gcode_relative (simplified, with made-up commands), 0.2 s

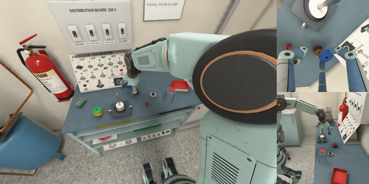R 524 157 144, 35 10 -93, 90 25 36, 53, tips 0 -45 147, 27 13 147, -27 13 147. Base. Head -11 46. Camera 60 194 573, 68 -14 -72, -20 -98 0

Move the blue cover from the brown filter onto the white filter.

G91 G1 X-28.7 Y27.5 Z27.3 A0.0 B0.1 C3.4 S38.6
